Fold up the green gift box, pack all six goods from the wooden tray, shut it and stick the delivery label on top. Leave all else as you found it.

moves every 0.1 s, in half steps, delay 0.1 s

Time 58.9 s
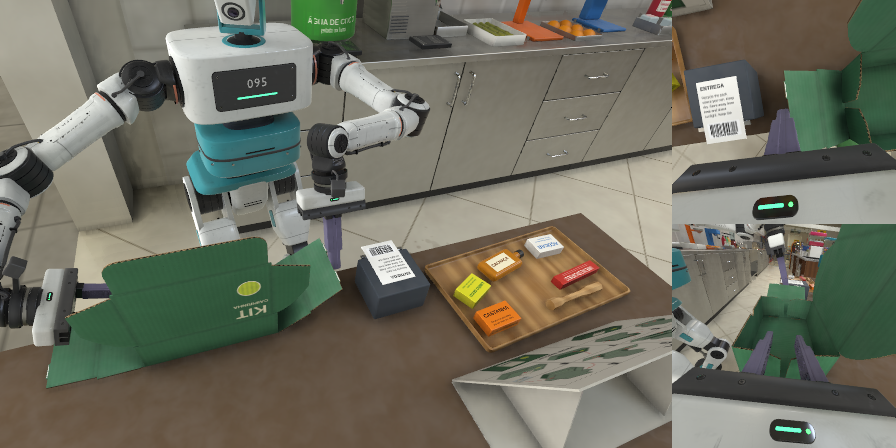C542 R427660365590530531531505405038e351627417 L507655391510595471406500467000e549606466

L412432467
L405444465500500500526
L397464463
L399482462499500502540
L430502473499500502540
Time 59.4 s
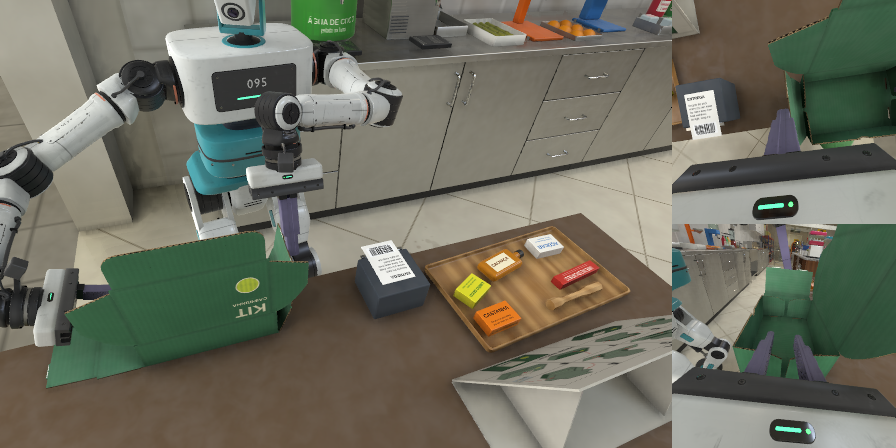C542 R427660365590530531531505405037e351627417 L484642383510595471405500467000e524596455

L464516486498500499540
L477528489497500501540
L474536489499500502540
L477554491500502500527
L482568492
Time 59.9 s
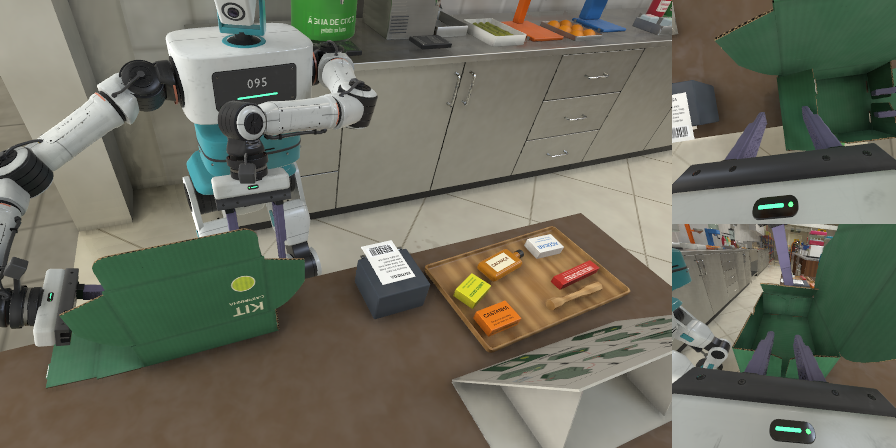C542 R427660365590530531531505405037e351627417 L474649380510595471406500467084e517600453

L488576493499500502493
L495578497499500502473
L504572500
L511562502501500498464
L516546505
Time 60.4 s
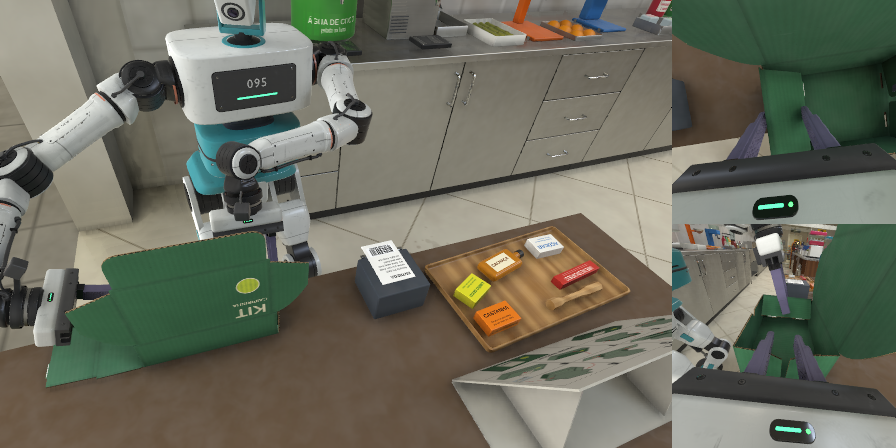C542 R427660365590530531531505405037e351627417 L472668379510595470405500467049e518609453

L510536503502500501490
L512520503502500501491
L509512501500500500469
L514508504
L516506505
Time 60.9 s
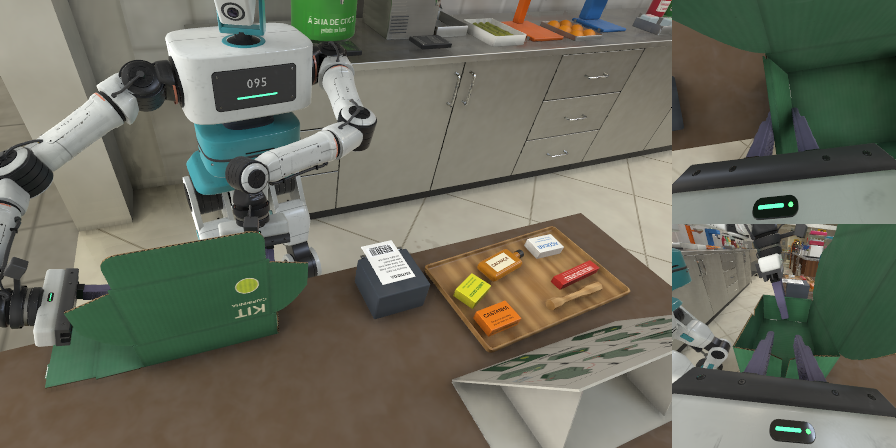C542 R427660365590531531531505405038e351627417 L475673380509595470405498468026e521612454

hold
hold
hold
L501508498
hold
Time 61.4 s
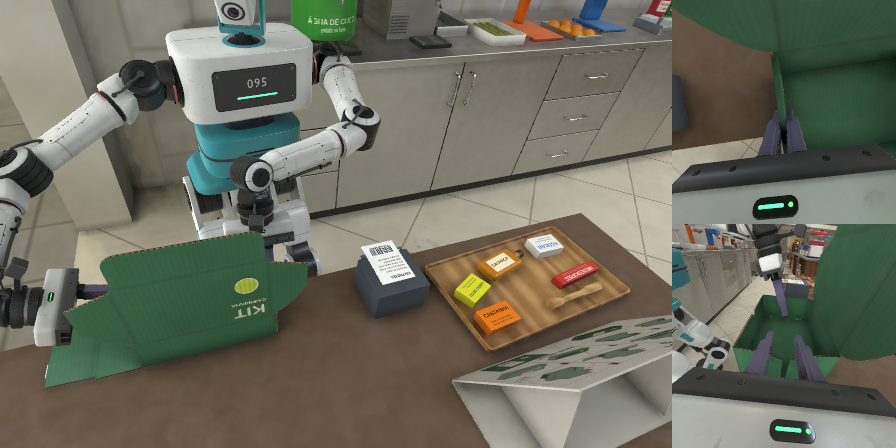C542 R427660365590530531531505405037e351627417 L477673381510595470405500468009e522612454

hold
R505476503492496502500
R518440506475492504493
R536442510447486504500e473462510
R552472514424478504483e478470510
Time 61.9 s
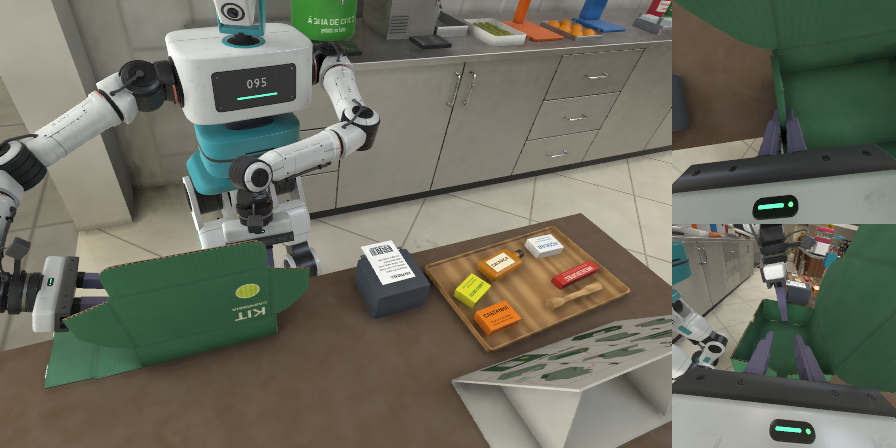C542 R431651367587540529537485408038e347622418 L477673381510595470405500468009e522611454

R562492513415472503500e488482505
R569500508415468503471e503492495
R577512499416460504500
R585526489418454505492
R588546484423452501500
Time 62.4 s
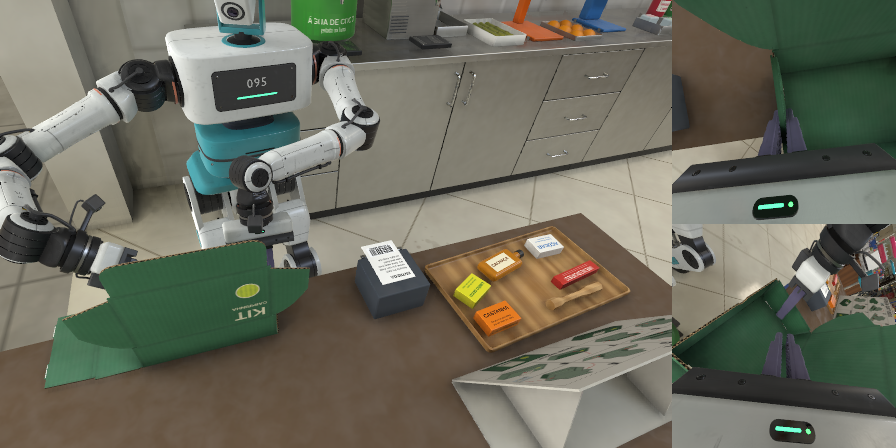C542 R454653367576563514565429473000e352621414 L477673381510595470405500468009e522611454

R586560483432454497500
R581578492455468494500
R574586504475482495500
R562568513
R551542516
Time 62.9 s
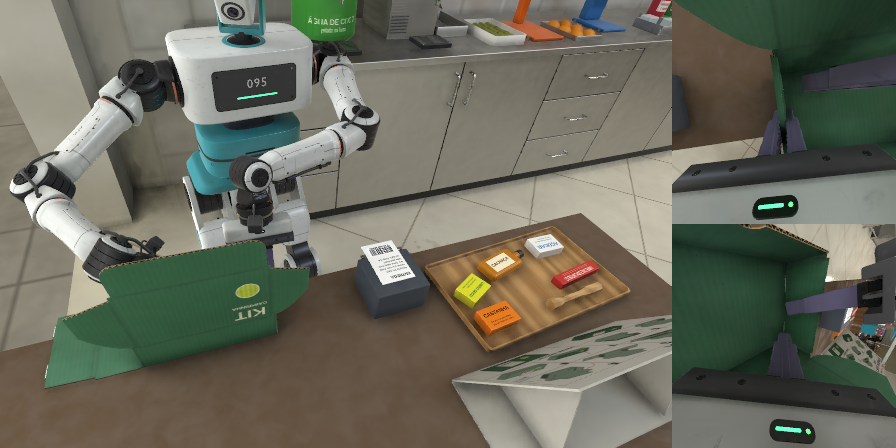C542 R473671367575565511564424510000e367632409 L477673381510595470405500468009e522611454

R533520510
R518512506
R508518502
R505526503 L498508499502500501514
R505526503499500506500 L498508499502502501513
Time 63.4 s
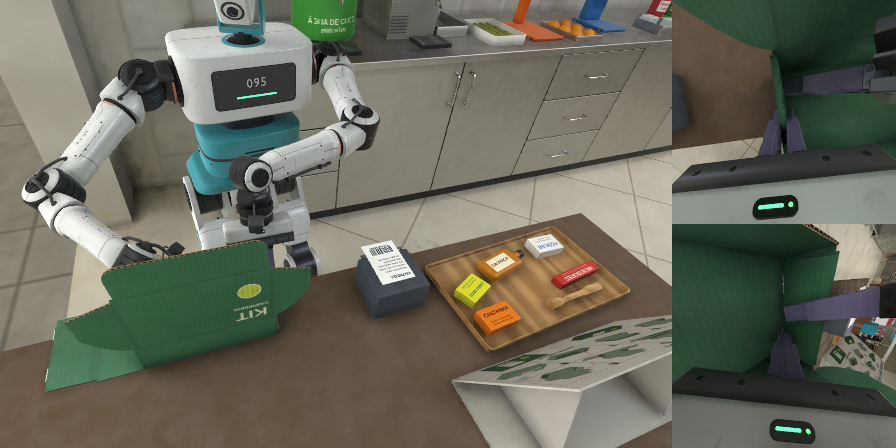C542 R477674368576565510564424510000e369634409 L477673381511595470406500467009e522611454

R507520504498500511500
R504516505499500509500
R500516504 L501494498
L503468499
L504440500e504478500
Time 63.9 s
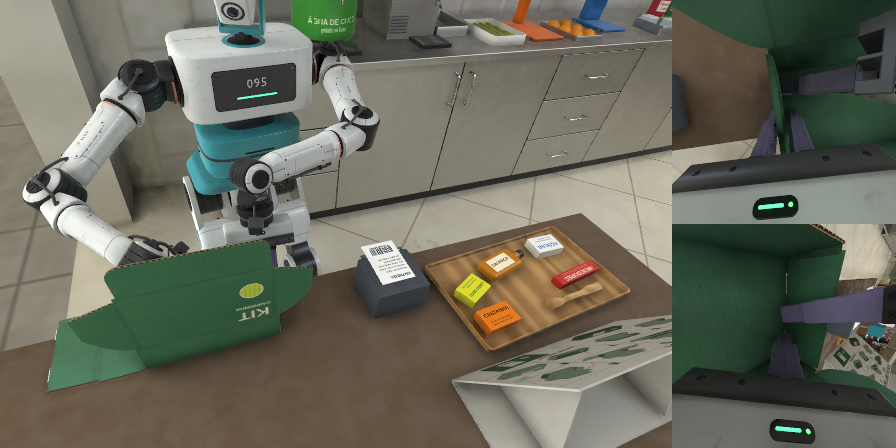C542 R478675368573568509567427511000e370633408 L477669381510595471405500468022e522610454

L504418500
L505414499501500498500
L517438491505502487500
L527470486509502477500
L519500491506500482500
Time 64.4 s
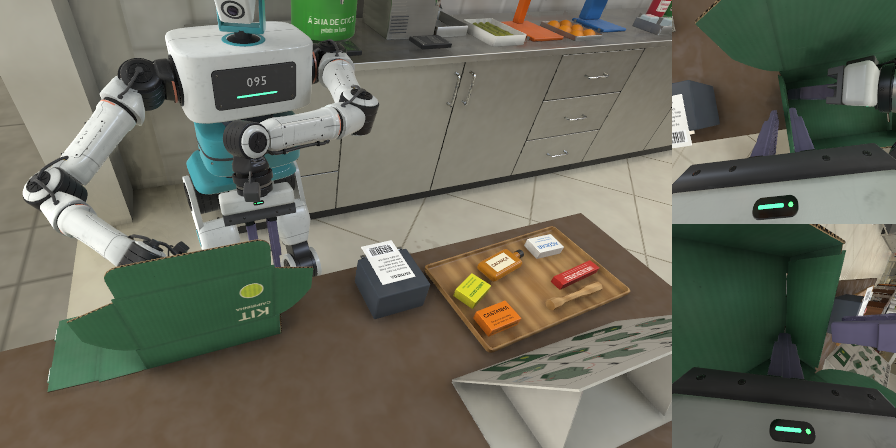C542 R478675368573568509567426511000e370632408 L481653379520595474406511469022e517600453

L508520498
L503532499
L501534498
L501538498
L503546499
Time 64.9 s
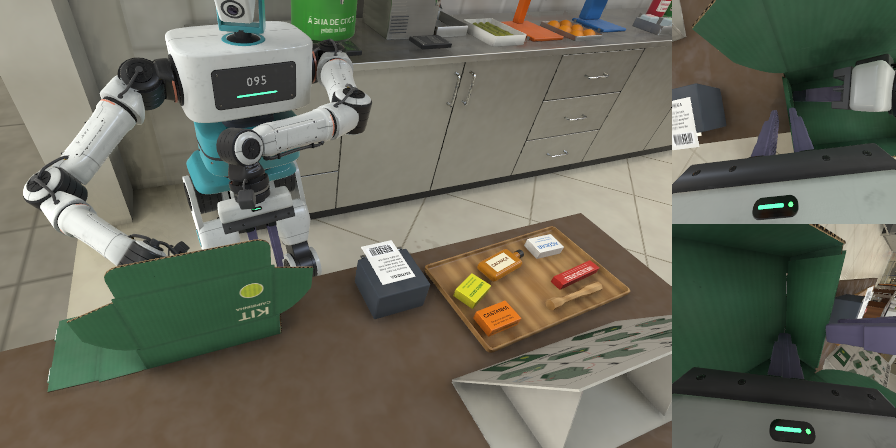C542 R478675368573568509567427512000e370632408 L481656379521594473406512468020e516602453

R500516504505498499500 L503550499
R500514504508498493500 L504552498
R500514504507500495500
hold
hold
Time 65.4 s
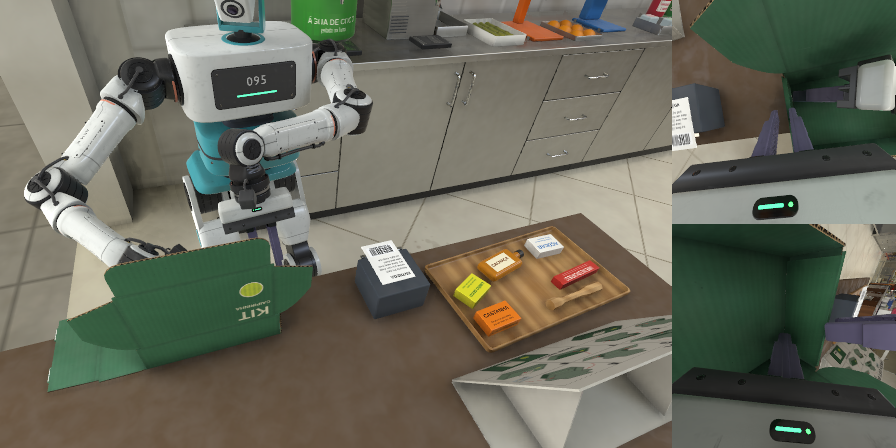C542 R478675368576564509563423510000e370634409 L481657379520594472406511468020e517602453

R500506496502500501500 L501506494500500500500
hold
hold
hold
hold
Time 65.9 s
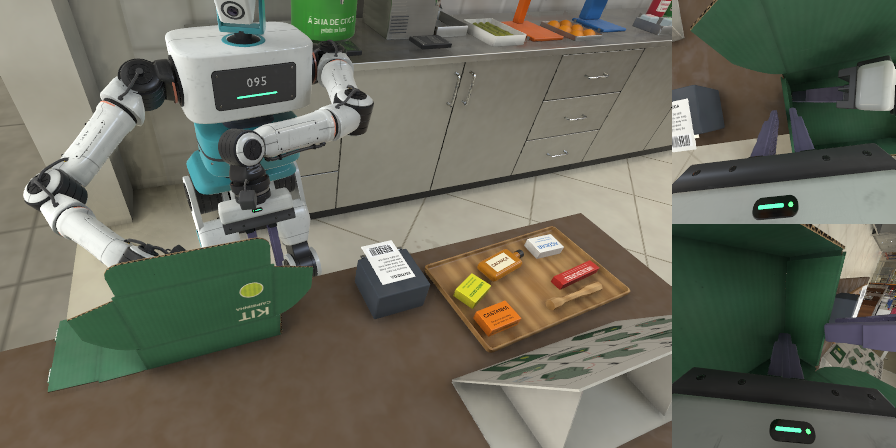C542 R479675368576564509563423510000e370634409 L481656378520594472406511468021e517602453

R468470488 L508504502505498499500
R436434479503504502500 L512502503507496500503
R421418481515520506500 L497506501498496511500
R418424494530536513500 L480516498492500521500
R420434506543552518500 L484544500494500518500
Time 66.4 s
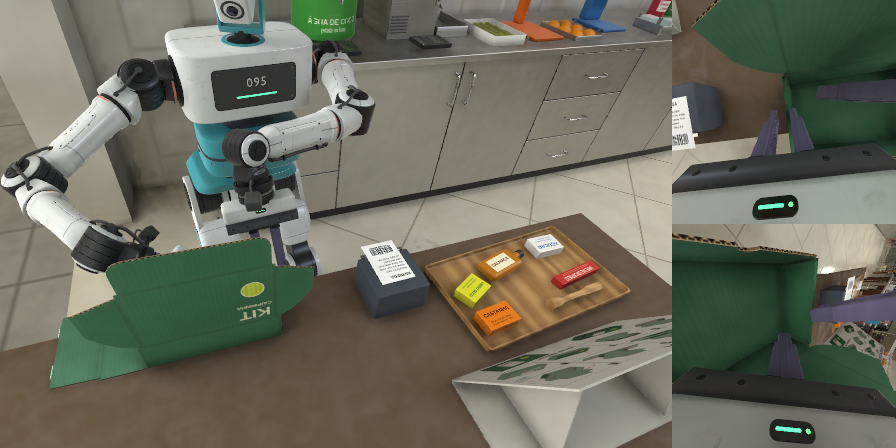C542 R463659365574567506567427492000e358624411 L481657378513595472406503467021e520603454

R419448515552564519500 L490570501500500507479
R411460517556568514500 L492576502
R505510491498496499500 L500506493502500501500
R546528481 L503502490
L506482494498500499508
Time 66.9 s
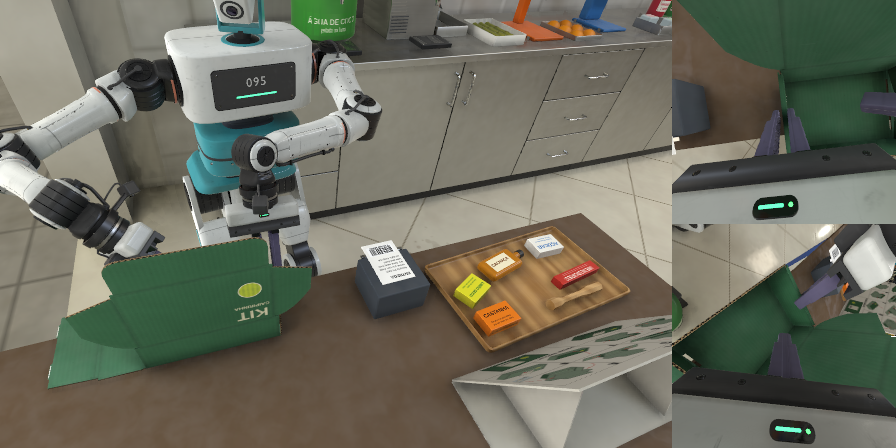C542 R454654366570572502567436463000e351619414 L480658376510595469406499466009e522604454

L497496505498500499500
R500502500500500500500
hold
L504500500
R472488509517520503500 L500500500
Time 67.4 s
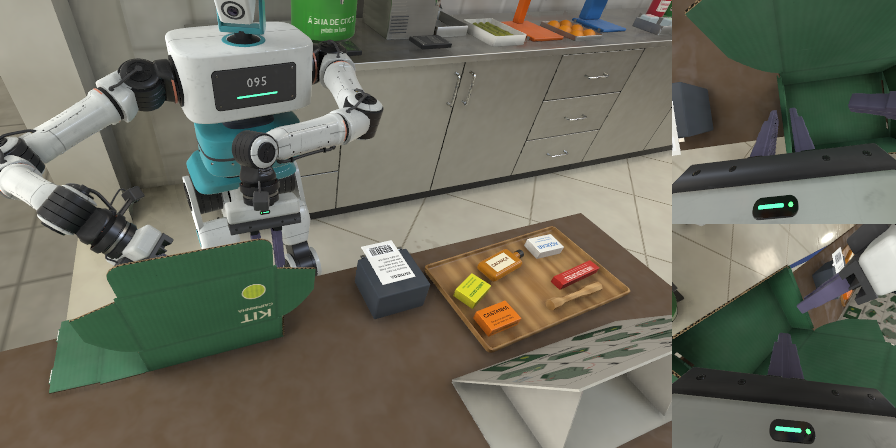C542 R454653366570572501567435464000e351619414 L480658377511594469406499466023e522604454

R431474520539548504500
R403464527552564507500
R396462532558570508500
R388468529558566504500 L500510500502502501500
R376480530553560501500 L500524500504502500500
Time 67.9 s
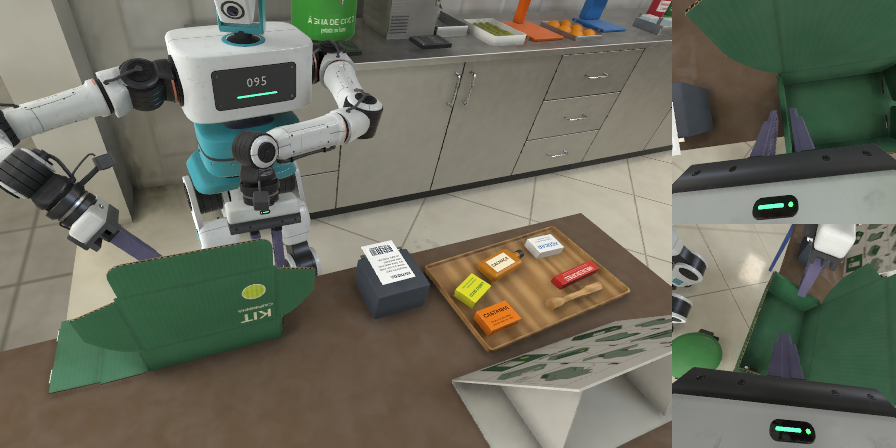C542 R429644374566575497531469410000e334606430 L480659377510595469406499467023e522604454

R373496528546552497500 L498534499504502500500
R373510523538542490500 L497538501503502499477
R382532516527532481500e469444589 L500528500500500500500
R392558511517526475500e480468570 L500512500
R404578506507520472500e488496540
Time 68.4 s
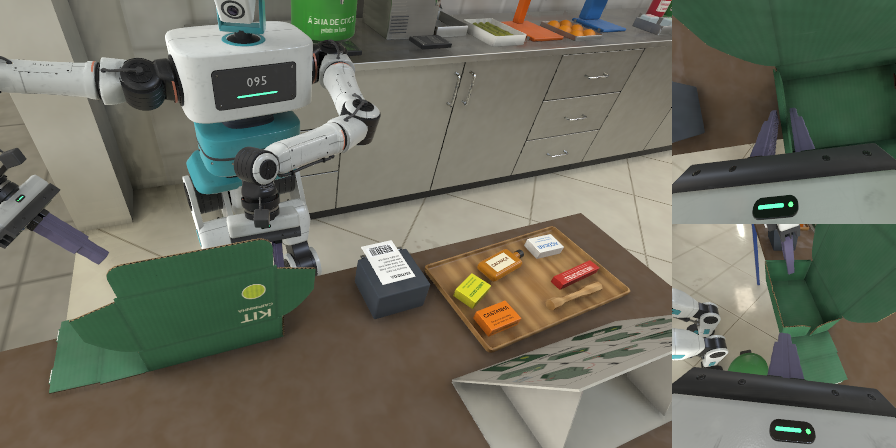C542 R395650380574567493492498400000e323590454 L480666377510595471405500468023e522608454

R417590503501516470500
R444598497494520466500 L499500502
R472606493492526463500 L499500506
R490600489491530467500 L497500510
R500584488494528475500 L497500510
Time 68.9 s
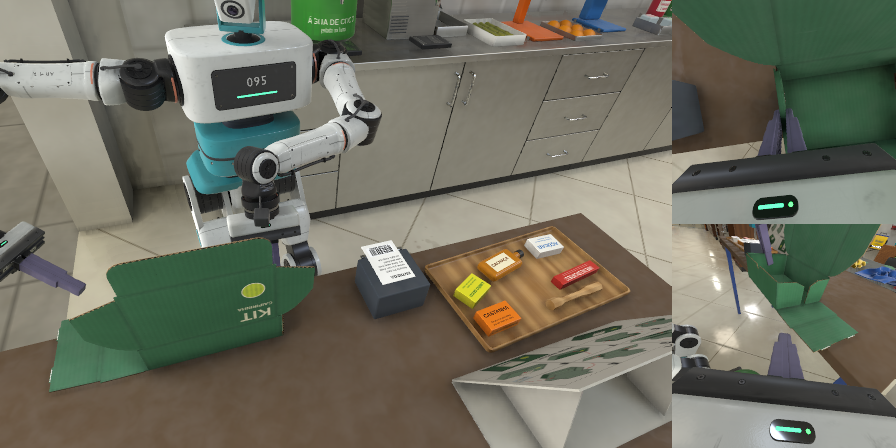C542 R382679378588536470468500405000e323599452 L479666379510595471405500468009e522608454

R501558491496520484500 L497500510
R500530496498512492500 L496500511
L497500510
R500502500
hold
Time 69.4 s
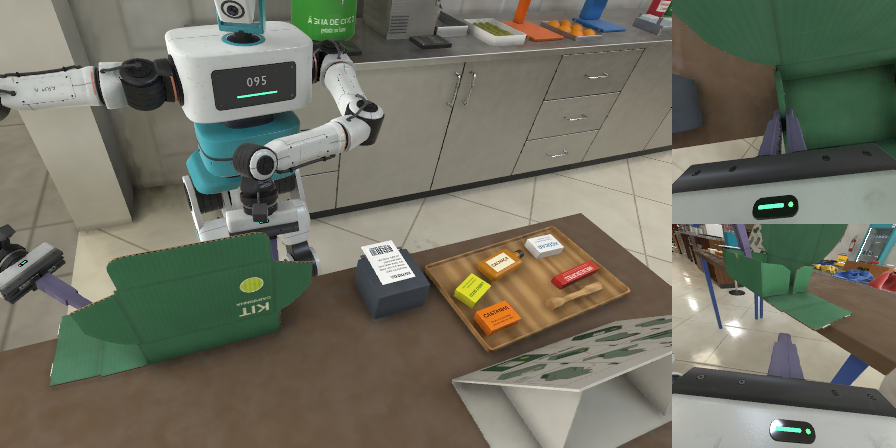C542 R382684377588530463461501408000e325603446 L479666381510595471405500467009e524608455

hold
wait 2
R502500501
R502498504 L502498501
hold
hold
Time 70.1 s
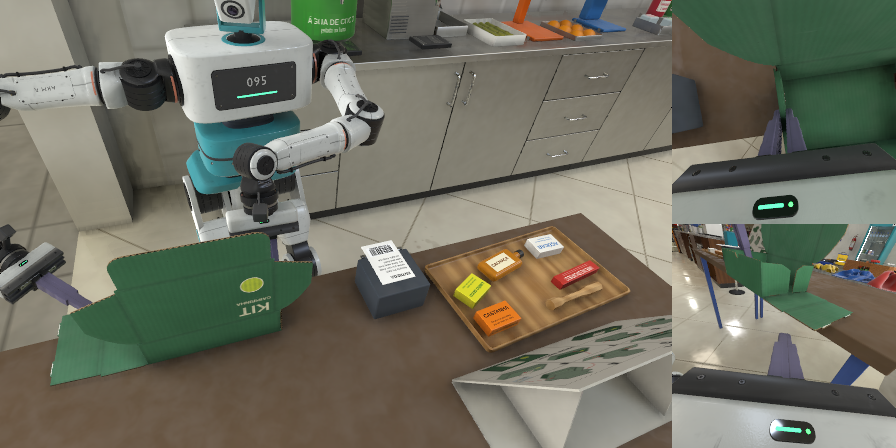C542 R383684378588531463461501408000e324602446 L479666381510595471405500468009e524608455

hold
R520500474
R538496451
R531476451
R512454463499500502500
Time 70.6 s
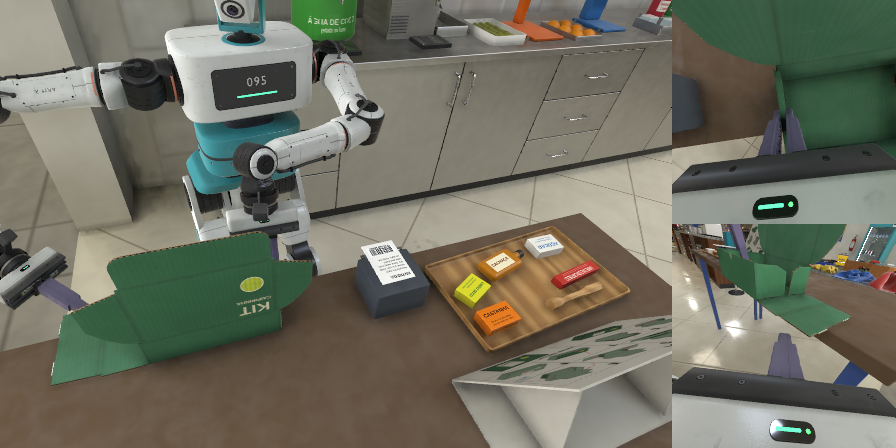C542 R388682370588531463461501408000e326604443 L479666381510595471405500468009e524608455

R511442469502496508500 L499500502
R519440472506492517500
R525438485512488528500
R529438498513484538500
R537440508513482545500
